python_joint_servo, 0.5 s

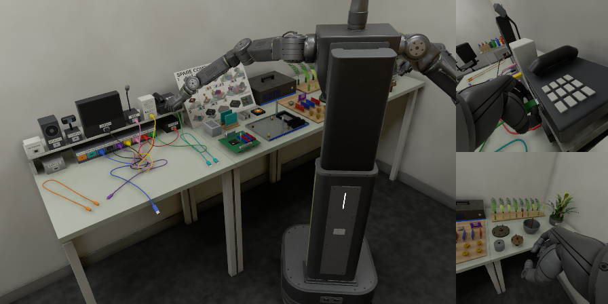R joints -15 50 20 127 66 -67 33, 422 -301 262, 4 50 -86, 100 -9 0, 8, tips 15 25 91, 15 55 92, 5 36 62, -8 34 56, -18 33 50. L joints 75 36 130 54 61 13 -119, 319 790 119, 32 29 -90, 60 -80 -4, 4, tips 15 -28 91, 15 -51 92, 5 -37 53, -9 -36 47, -18 -35 43. Torso joints 822. Base. Camera -1323 291 935, 83 12 -54, 11 -99 -5
right.servo_j([-0.259, 0.870, 0.350, 2.216, 1.155, -1.171, 0.582])
right.gripper.move(0.008)
right.move_thumb(0.015, 0.025, 0.091)
right.move_index(0.015, 0.055, 0.092)
right.move_middle(0.005, 0.036, 0.062)
right.move_ring(-0.008, 0.034, 0.056)
right.move_little(-0.018, 0.033, 0.050)
left.servo_j([1.303, 0.623, 2.275, 0.950, 1.061, 0.221, -2.074])
left.gripper.move(0.004)
left.move_thumb(0.015, -0.028, 0.091)
left.move_index(0.015, -0.051, 0.092)
left.move_middle(0.005, -0.037, 0.053)
left.move_ring(-0.009, -0.036, 0.047)
left.move_little(-0.018, -0.035, 0.043)
torso.move(0.822)
base.move(0.000, 0.000, 0.000)

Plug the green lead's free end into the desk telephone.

right.servo_j([-0.261, 0.870, 0.351, 2.217, 1.156, -1.171, 0.581])
left.servo_j([1.337, 0.626, 2.305, 0.990, 1.057, 0.185, -2.121])
left.gripper.move(0.000)
left.move_thumb(0.018, -0.053, 0.072)
left.move_index(0.022, -0.025, 0.068)
left.move_little(-0.018, -0.035, 0.042)
